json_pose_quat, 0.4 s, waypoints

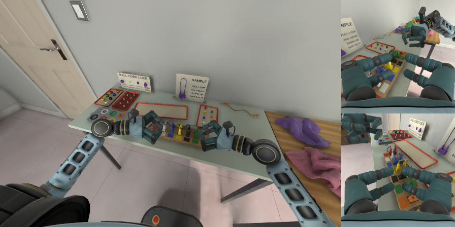R 437 -38 110, 37 87 -32, 93 -38 4, 12, tips 19 -14 110, 19 14 109, -19 15 109, -19 -15 109. L 411 112 142, 39 -90 -17, -92 -40 -1, 21, tips 19 19 109, 19 -19 109, -19 -19 109, -19 19 109. Base. Camera 130 18 513, 69 16 -71, 22 -97 0
{"right": {"position": [0.437, -0.038, 0.110], "rotation": [0.312, -0.668, -0.463, -0.492], "gripper": 0.012, "thumb": [0.019, -0.014, 0.110], "index": [0.019, 0.014, 0.109], "middle": [-0.019, 0.015, 0.109], "ring": [-0.019, -0.015, 0.109]}, "left": {"position": [0.411, 0.112, 0.142], "rotation": [0.352, 0.638, -0.422, 0.539], "gripper": 0.021, "thumb": [0.019, 0.019, 0.109], "index": [0.019, -0.019, 0.109], "middle": [-0.019, -0.019, 0.109], "ring": [-0.019, 0.019, 0.109]}, "base": [0.000, 0.000, 0.000]}

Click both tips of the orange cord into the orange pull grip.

{"right": {"position": [0.429, -0.169, 0.114], "rotation": [0.212, -0.678, -0.617, -0.339], "thumb": [0.019, -0.014, 0.109], "middle": [-0.019, 0.016, 0.109]}, "left": {"position": [0.411, 0.111, 0.141], "rotation": [0.353, 0.638, -0.423, 0.538], "thumb": [0.019, 0.018, 0.109], "index": [0.019, -0.018, 0.109]}}
